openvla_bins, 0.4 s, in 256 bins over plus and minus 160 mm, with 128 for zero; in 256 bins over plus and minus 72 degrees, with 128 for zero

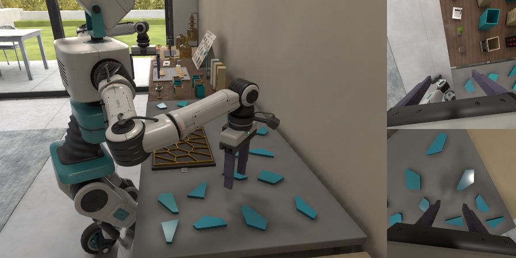R 121 139 797, -1 89 46, -58 37 -73, 70. L -264 -292 1529, 0 89 45, 99 -5 9, 128. Base. Camera 568, 0 -89 -45

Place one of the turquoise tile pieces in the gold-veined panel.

153 180 86 128 150 139 139 128 128 128 128 128 128 255 128 128 128
